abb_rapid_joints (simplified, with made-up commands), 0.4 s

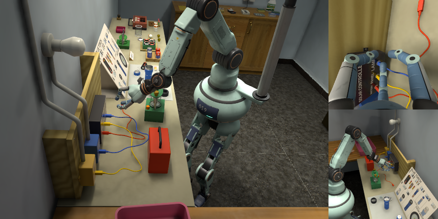R joints 9 30 120 -109 37 -16, 493 -230 131, 39 -65 -65, -15 65 -74, 26, tips 0 -21 146, 18 10 147, -19 11 147. Torso joints 280. Base. Camera 1159 604 874, -62 -52 -59, -69 72 10
MoveAbsJ [9.0,30.0,120.1,-108.9,37.1,-15.9], v10, fine, tool0;
g_MoveTo 26.2;
Set_thumb [0.0,-20.9,146.5];
Set_index [18.3,10.3,146.6];
Set_middle [-18.5,10.8,146.8];
Set_torso [280.4];
Set_base [0.0,0.0,0.0];

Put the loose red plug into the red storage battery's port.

MoveAbsJ [9.3,34.2,113.2,-85.2,42.8,-26.1], v300, fine, tool0;
g_MoveTo 26.3;
Set_thumb [0.0,-21.2,146.6];
Set_index [18.0,10.0,146.0];
Set_middle [-18.4,10.8,146.9];
